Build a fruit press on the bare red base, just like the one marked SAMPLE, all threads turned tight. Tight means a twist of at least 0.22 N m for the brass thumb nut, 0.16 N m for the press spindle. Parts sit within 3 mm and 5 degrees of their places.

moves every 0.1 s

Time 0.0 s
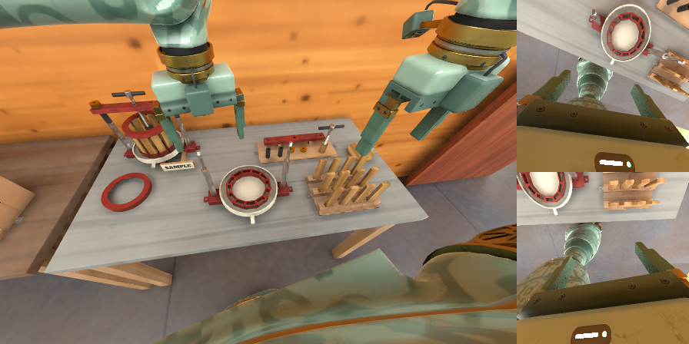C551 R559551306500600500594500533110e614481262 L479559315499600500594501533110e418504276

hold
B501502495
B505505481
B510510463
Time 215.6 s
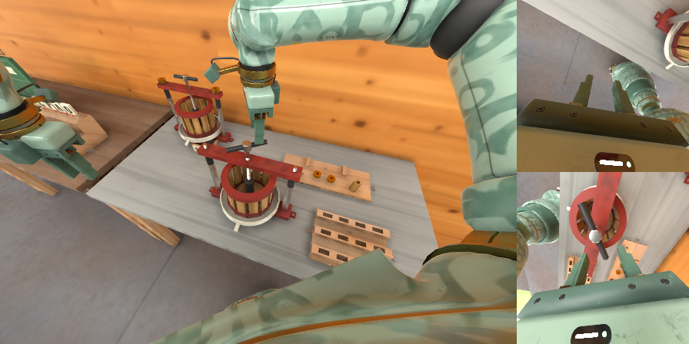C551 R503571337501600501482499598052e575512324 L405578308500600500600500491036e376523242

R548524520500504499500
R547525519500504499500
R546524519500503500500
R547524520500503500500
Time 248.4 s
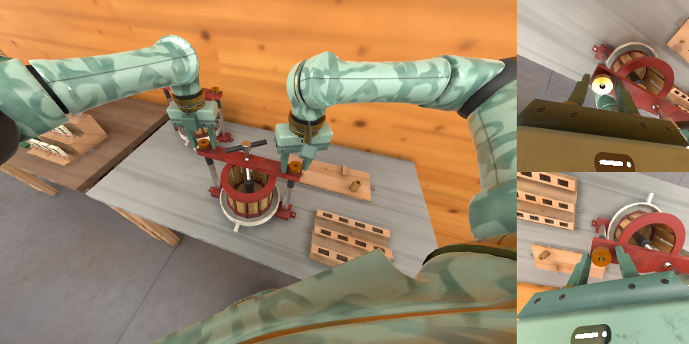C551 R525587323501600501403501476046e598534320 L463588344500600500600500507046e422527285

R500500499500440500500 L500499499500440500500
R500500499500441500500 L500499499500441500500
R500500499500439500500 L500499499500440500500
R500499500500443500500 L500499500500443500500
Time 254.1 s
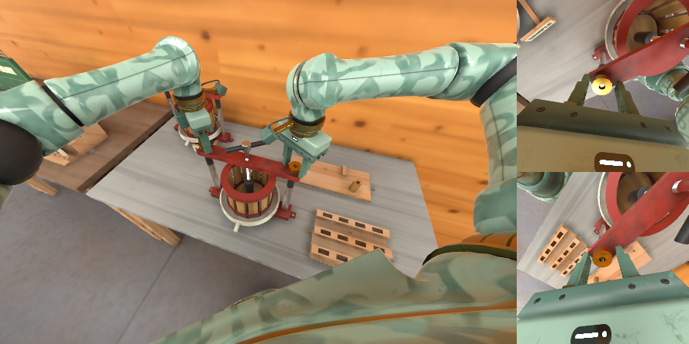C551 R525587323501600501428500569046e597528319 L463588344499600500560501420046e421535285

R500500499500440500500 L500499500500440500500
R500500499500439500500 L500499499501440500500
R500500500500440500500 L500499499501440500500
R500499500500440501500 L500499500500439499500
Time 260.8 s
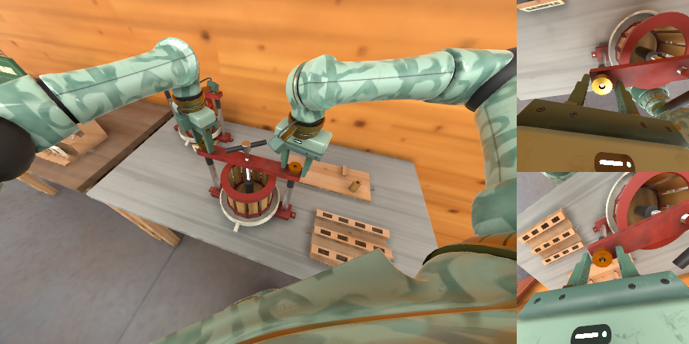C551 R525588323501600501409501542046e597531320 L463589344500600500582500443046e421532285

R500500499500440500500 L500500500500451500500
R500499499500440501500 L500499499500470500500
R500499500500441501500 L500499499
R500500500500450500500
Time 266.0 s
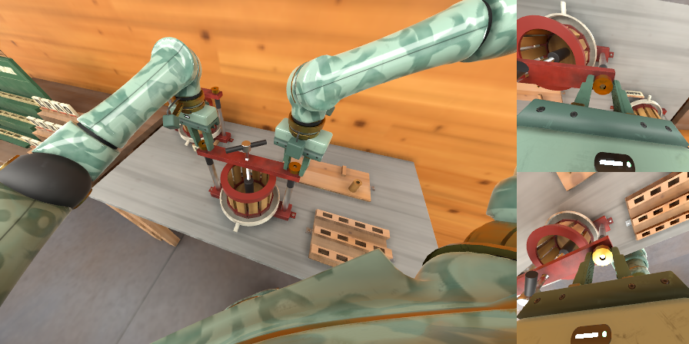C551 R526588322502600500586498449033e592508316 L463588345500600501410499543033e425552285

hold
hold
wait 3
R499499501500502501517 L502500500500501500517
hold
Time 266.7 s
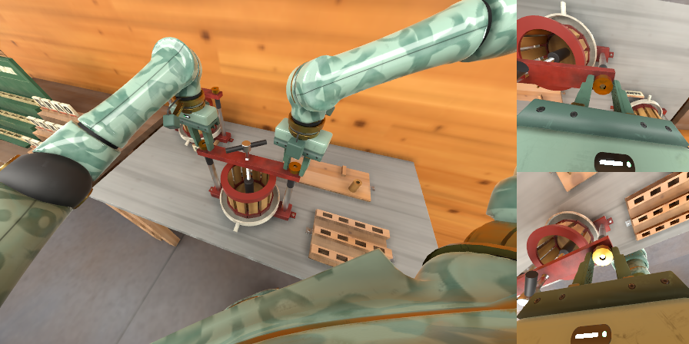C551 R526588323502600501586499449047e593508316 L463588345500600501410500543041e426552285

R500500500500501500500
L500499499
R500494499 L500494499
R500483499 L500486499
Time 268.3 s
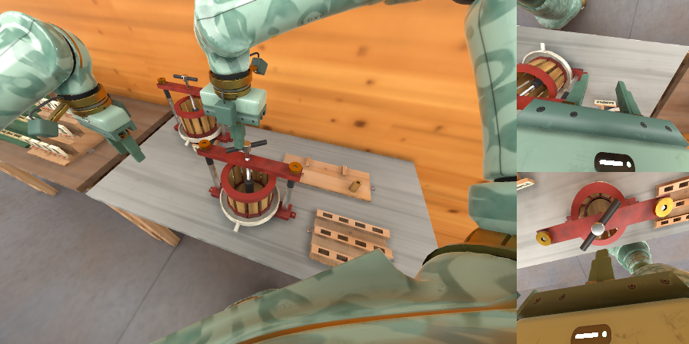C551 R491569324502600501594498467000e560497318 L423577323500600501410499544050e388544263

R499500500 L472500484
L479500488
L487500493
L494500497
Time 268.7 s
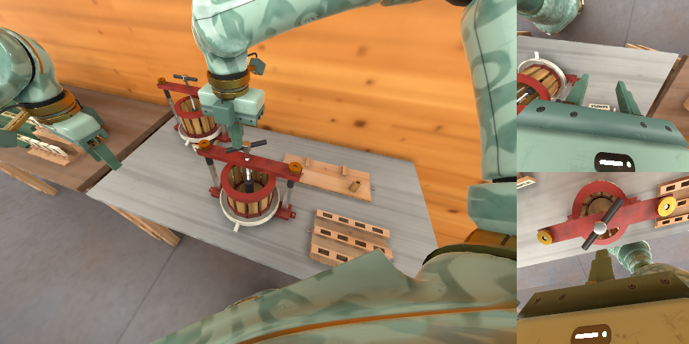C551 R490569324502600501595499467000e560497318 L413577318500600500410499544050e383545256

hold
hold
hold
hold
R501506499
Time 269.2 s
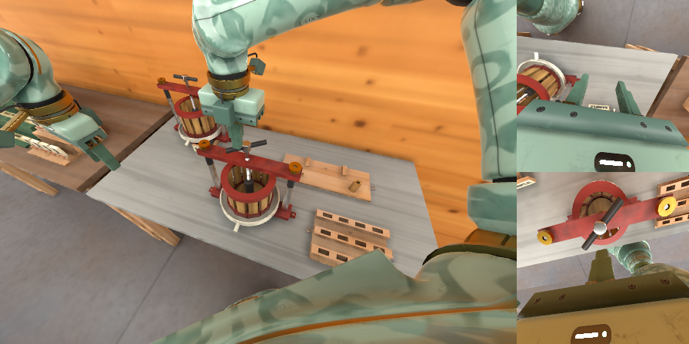C551 R490569324502600501595499467000e560497318 L413577318499600500410499544050e382545256

R502514499
R503520498
R504521498500499500500
R503518498
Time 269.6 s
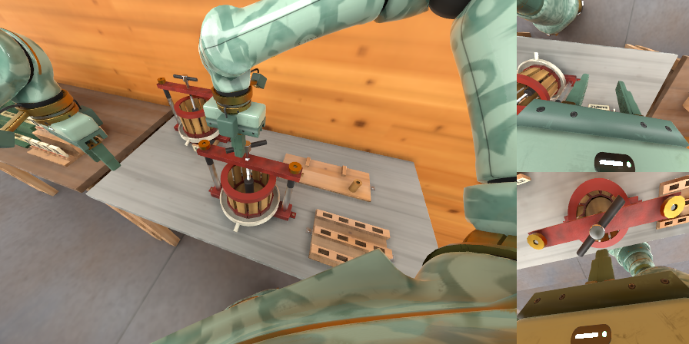C551 R491576324502600501595499468000e560500320 L413577318499600500410499544050e382545256

R502514499
R496508502
R489502507
R483499515
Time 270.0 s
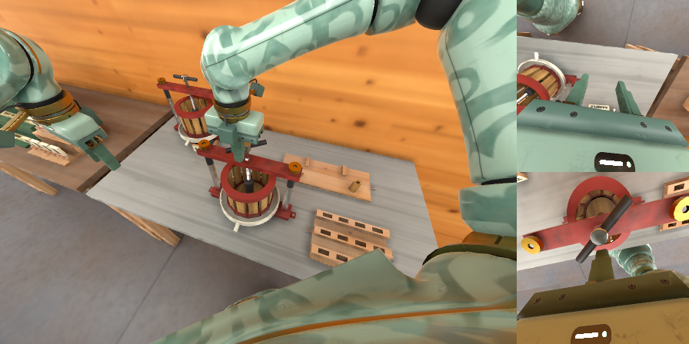C551 R489580325502600501595499468000e558503321 L413577318499600500410499544050e382545256

R482499523
R490500530
R502500534
R516499530
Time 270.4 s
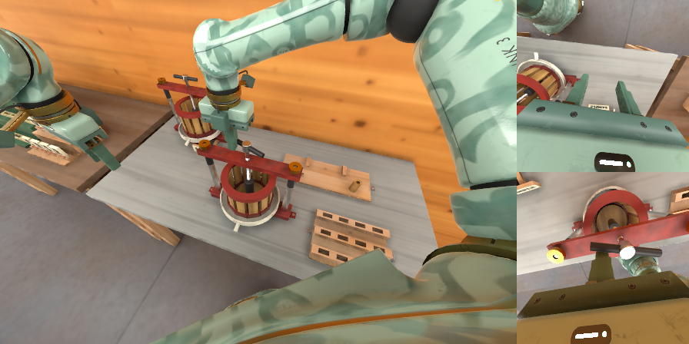C551 R485580337502600500595498468000e554507323 L413577318499600500410499544050e383545256

R526499523
R533499510
R535500498
R531499486
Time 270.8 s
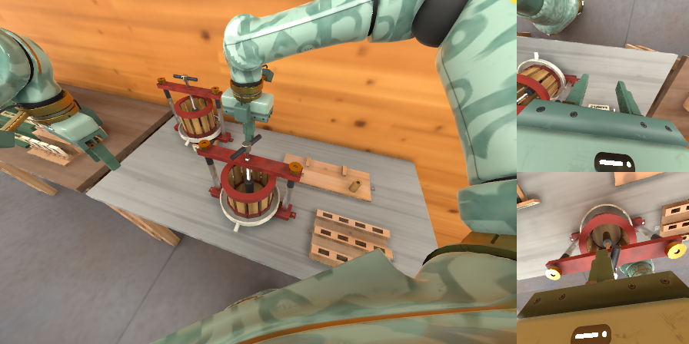C551 R497580342501600501595499468000e565508323 L413577318500600500410500544050e382545256

R524499475
R512499468
R501500465
R487500468
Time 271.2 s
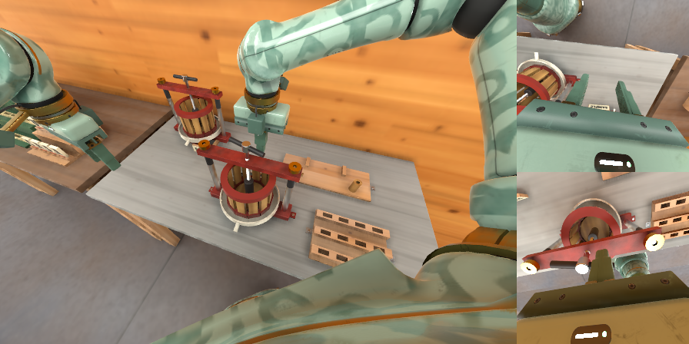C551 R503580330501600501595499468000e572504321 L413577318499600500410499544050e382545256

R477500474
R468499485
R466499498
R468499511
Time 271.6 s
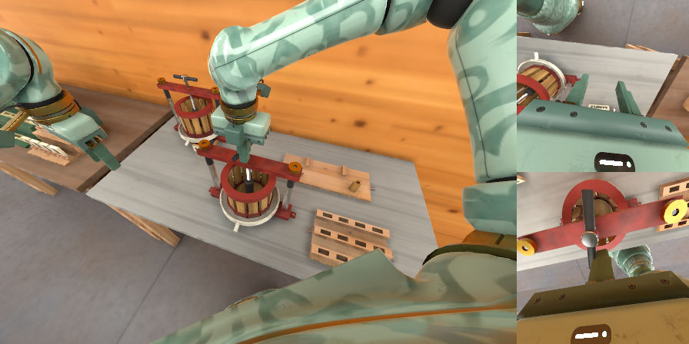C551 R492580324502600501595498468000e560503321 L413577318499600500410499544050e382545256

R474500522
R486500530
R497500534
R511499531
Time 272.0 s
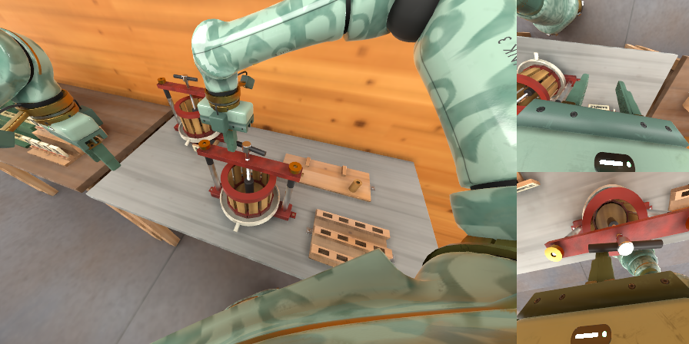C551 R485580335502600500595498468000e553507323 L413577318499600500410499544050e383545256

R522499527
R530499517
R534500505
R534500491
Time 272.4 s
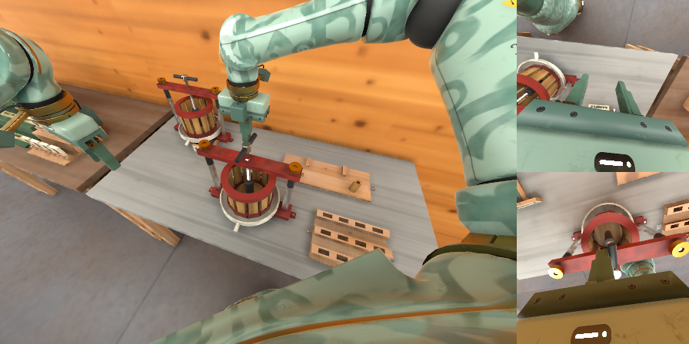C551 R495580343501600500595499468000e563508324 L413577318500600500410500544050e382545256

R529499479
R518499470
R506499466
R493500466
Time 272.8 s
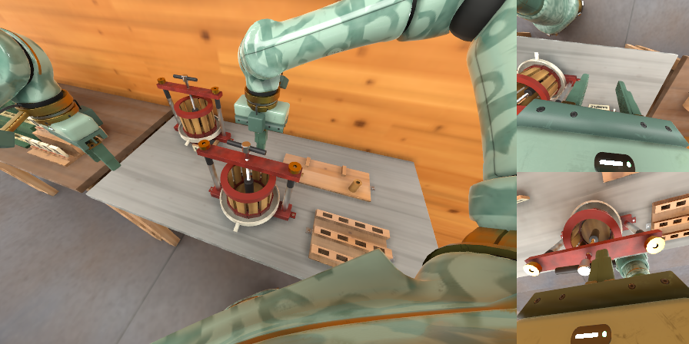C551 R504580332501600501595500468000e572505321 L413577318499600500410499544050e382545256

R481500470
R472500480
R466499491
R466499505
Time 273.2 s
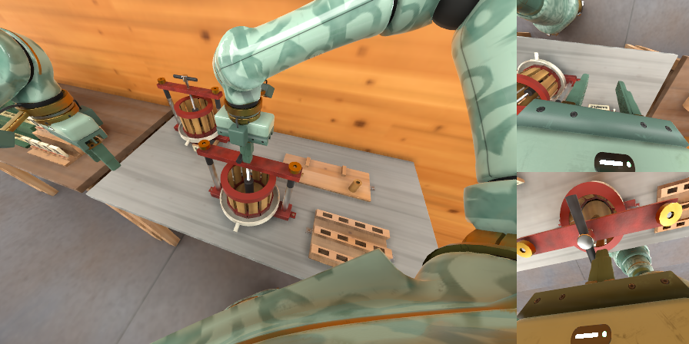C551 R494580324502600501595499468000e562503321 L413577318499600500410499544050e382545256

R470500517
R481500527
R491500533
R505499533
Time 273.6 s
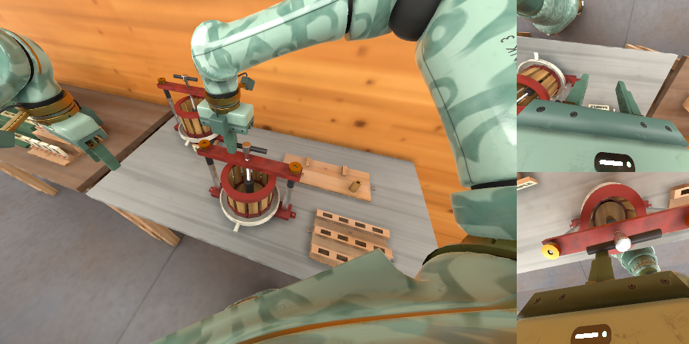C551 R485580333502600500595498468000e553506323 L413577318499600500410499544050e382545256

R517499530
R527499521
R533500511
R534500497
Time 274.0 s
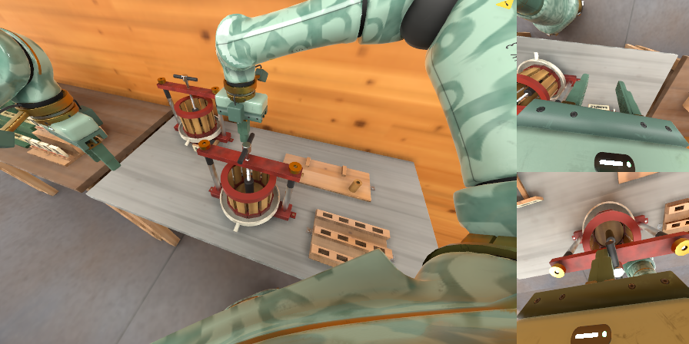C551 R494580343501600500595499468000e562509324 L413577318499600500410499544050e382545256

R532500485
R523499474
R512499467
R498499465
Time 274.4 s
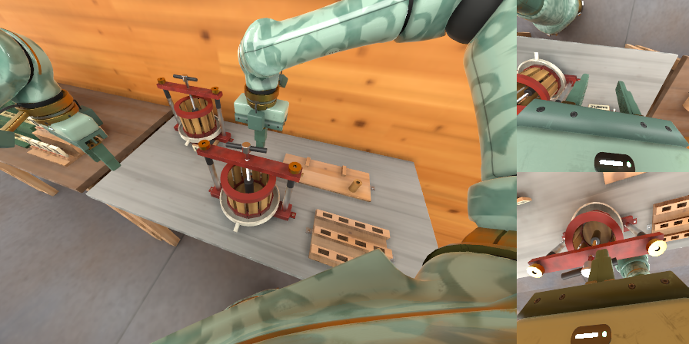C551 R504580334501600501595500468000e572506322 L413577318499600500410499544050e382545256

R487500468
R476500475
R469499486
R466499499
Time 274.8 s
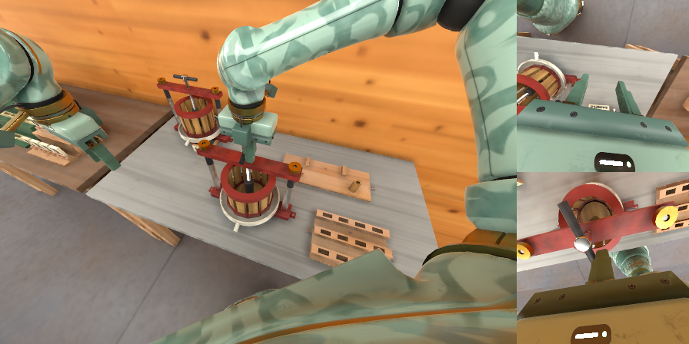C551 R495580324502600501595499468000e564503321 L413577318499600500410499544050e382545256

R468500511500500500500
R475500523
R484499528
R493499520
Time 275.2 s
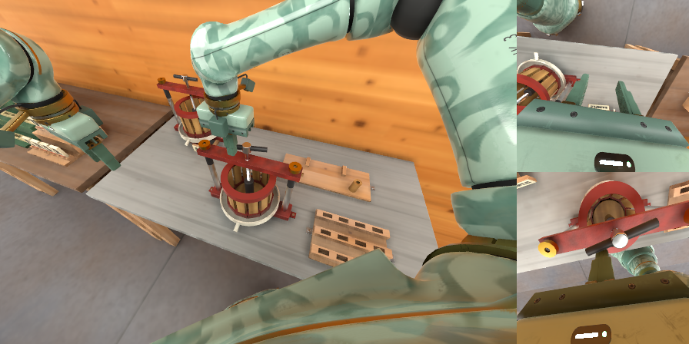C551 R484580331502600501595498468000e553506322 L413577318499600500410499544050e383545256

hold
hold
hold
hold
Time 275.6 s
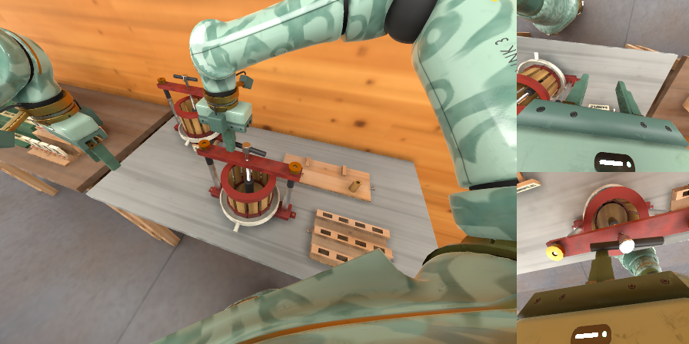C551 R484580333502600501595499468000e553507323 L413577318499600500410499544050e382545256

R507500514
R514500526
R524500526
R531500517
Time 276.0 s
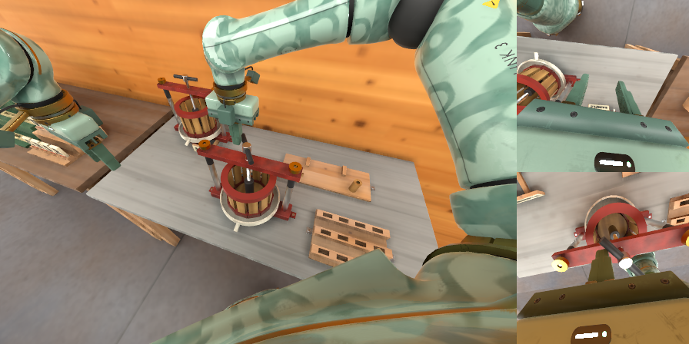C551 R489580341501600501595499468000e557509324 L413577318499600500410499544050e382545256

R534499503
R532499491
R525499484
R515500483
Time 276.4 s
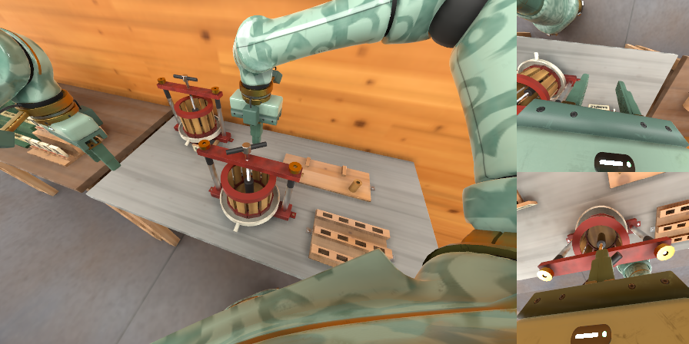C551 R501580340501600501595499468000e570508323 L413577318499600500410499544050e382545256

R507500485
R503499488
R502499491
R502499492
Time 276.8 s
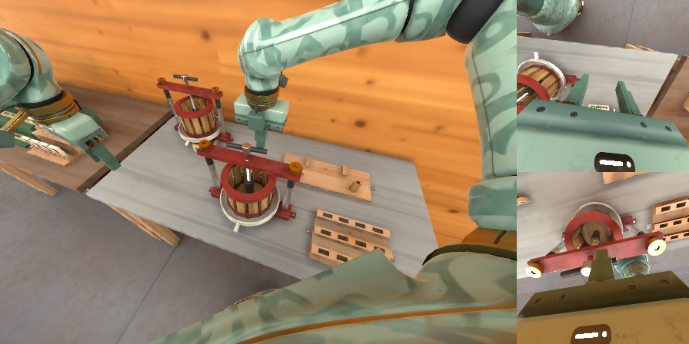C551 R504580335501600502595499468000e572506322 L413577318499600500410500544050e382545256

hold
hold
hold
R499495502
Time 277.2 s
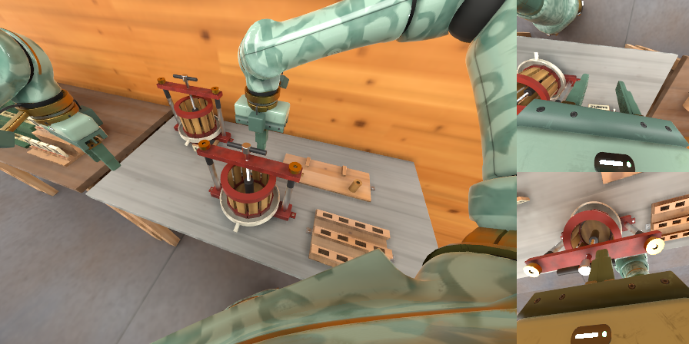C551 R504580334502600502595499468000e572506321 L413577318499600500410499544050e382545256

R498487506
R499474505
R503464500500500500540
R516462488500500500540
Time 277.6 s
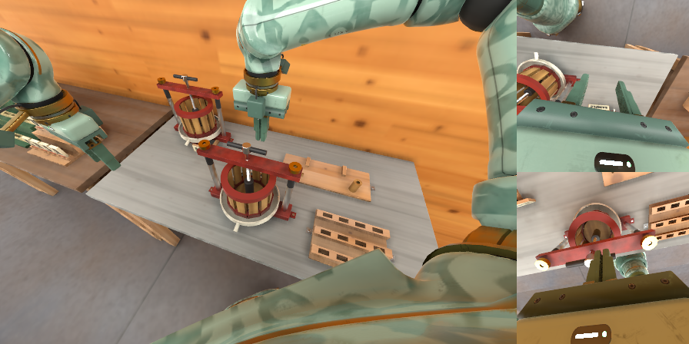C551 R504570336502600501595499468018e573502319 L413577318499600500410499544050e382545256

R529467477500500500532
R538475470
R541481468
R538485470
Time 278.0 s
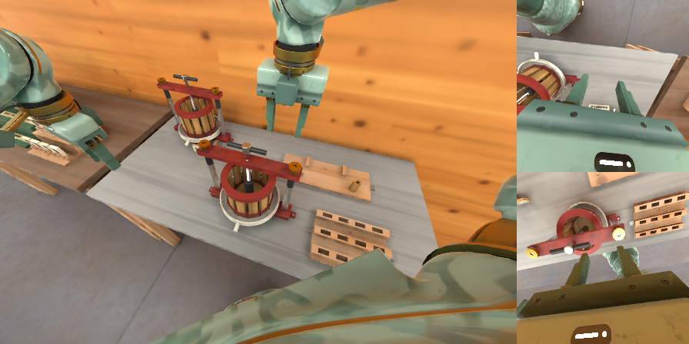C551 R519559325501600502595500468050e589496311 L413577318500600500410500544050e382545256

R533487473
R526490479
R518493485
R510496492
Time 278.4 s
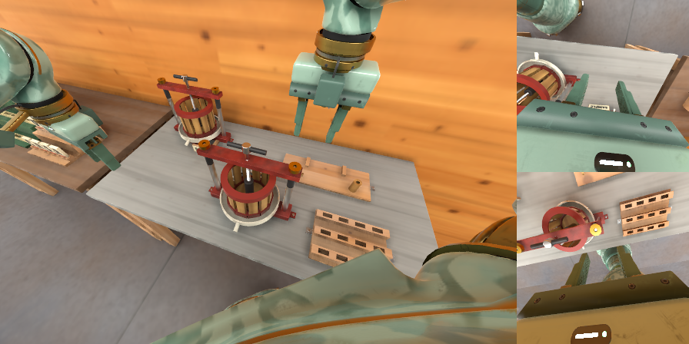C551 R530555316501600502595500468050e601496304 L413577318499600500410499544050e382545256

hold
hold
hold
hold
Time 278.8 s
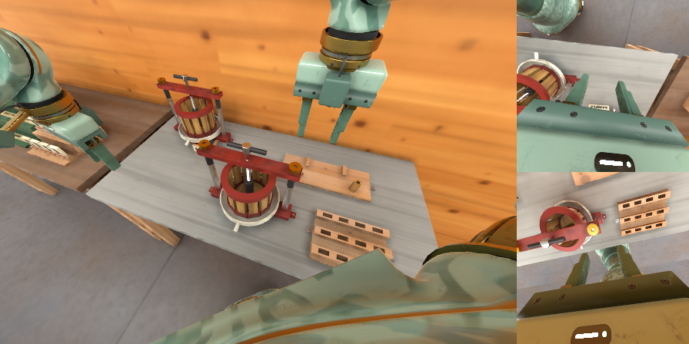C551 R531554316502600502595499468050e602496303 L413577318499600500410499544050e382545256

hold
hold
hold
hold
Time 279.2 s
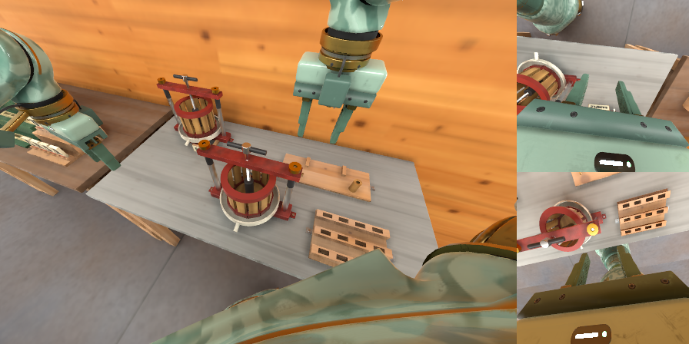C551 R531554316502600502595499468050e601496303 L413577318499600500410499544050e382545256

hold
hold
hold
hold
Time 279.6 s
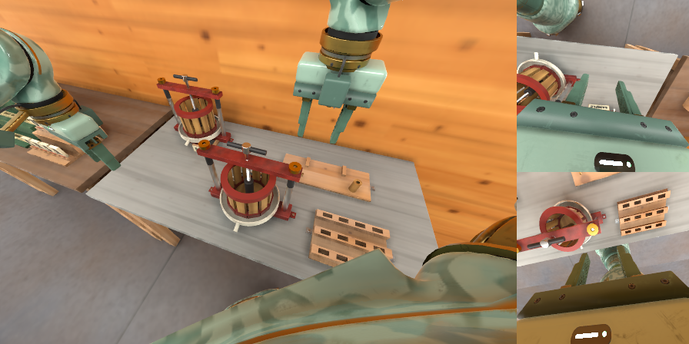C551 R531554316502600502595499468050e601496303 L413577318499600500410499544050e382545256

done
